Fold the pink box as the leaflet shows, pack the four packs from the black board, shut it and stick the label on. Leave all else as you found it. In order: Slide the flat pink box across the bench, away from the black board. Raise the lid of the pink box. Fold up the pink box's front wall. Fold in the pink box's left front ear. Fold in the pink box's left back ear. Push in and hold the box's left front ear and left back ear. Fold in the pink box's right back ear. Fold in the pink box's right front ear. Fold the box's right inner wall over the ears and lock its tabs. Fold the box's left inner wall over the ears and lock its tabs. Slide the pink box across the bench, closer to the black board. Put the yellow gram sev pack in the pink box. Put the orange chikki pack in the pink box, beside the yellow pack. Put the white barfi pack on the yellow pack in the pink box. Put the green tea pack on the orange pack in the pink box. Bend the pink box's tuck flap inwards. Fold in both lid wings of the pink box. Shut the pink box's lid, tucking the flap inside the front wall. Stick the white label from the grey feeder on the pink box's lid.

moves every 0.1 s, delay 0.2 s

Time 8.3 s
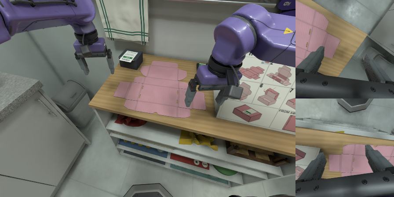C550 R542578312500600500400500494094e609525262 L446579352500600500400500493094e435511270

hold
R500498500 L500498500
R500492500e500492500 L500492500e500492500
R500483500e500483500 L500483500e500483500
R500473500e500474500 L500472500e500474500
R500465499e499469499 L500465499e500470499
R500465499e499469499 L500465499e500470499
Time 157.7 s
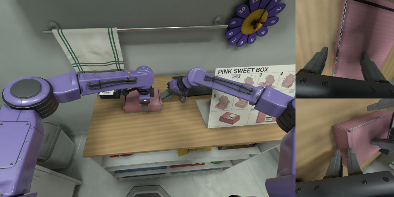C550 R517630364441580515419442490016e604571295 L492631353499598519494481598078e422559301

R500484501501496496500 L484480495502500501500
R496477502503491494497 L474472491506499502490e472480489
R490474501507482490500 L462468484511499503500
R485476503509474487500e475488517 L451469481516498504478
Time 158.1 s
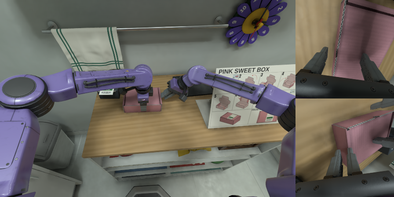C550 R517629363442581513418443490015e604569293 L490629352499598519494481598078e421557298

R479479506512466483500e464488523 L441474485522498506500
R476481508513461480496e456488525 L435480491527497507485
R474481509514458478500e450487525 L431489500533496509500
R474481509515456478500 L429495508537495510500e454502470
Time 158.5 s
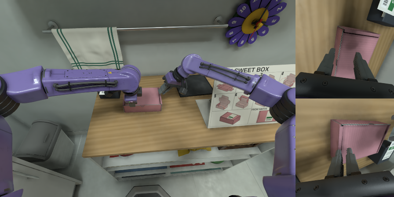C550 R513621364450586508417455466012e597565298 L477619348495594533494466594045e407549292

R474480510515456478500 L427500516541495511500e457513473
R474481511515455478500 L431502519542495511500e463523478
R474481512515456478500 L450502515532497508500e473521484
R474481512515456477493 L472501508e487513492
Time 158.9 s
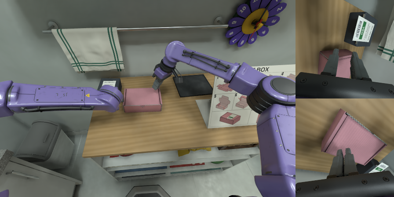C550 R505614367471596503440485422007e582562305 L452617350482571568496430571030e391548282

R474480513516456477500 L489500503
R476481512515458479500
R482486509511469485500 L500500500501500501500
R489492505506482491500 L500500500
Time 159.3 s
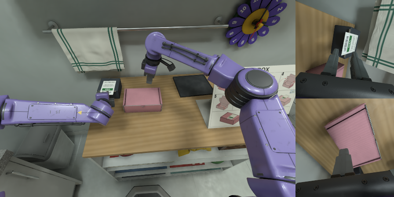C550 R497608371492599510483509402000e565558308 L442617352477553582498416554030e385553278

R496497502
hold
hold
hold
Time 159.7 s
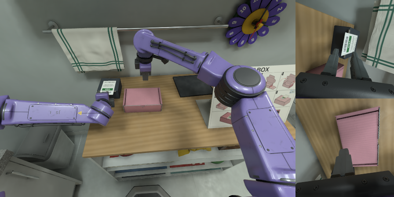C550 R493605372499599517505517402000e556556308 L442617352477552582499416554030e385553278

hold
hold
hold
hold
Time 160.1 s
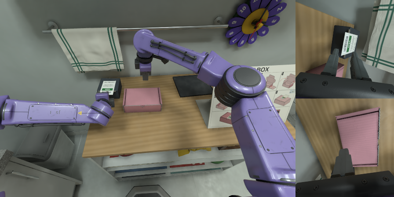C550 R493605372499599517505517402000e556556308 L442617352477552582499416554030e385553278

L501499499
R500500500
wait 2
L497509509511499500500
L494517517521499500500
L492522524527499500500
L493521525525500500500
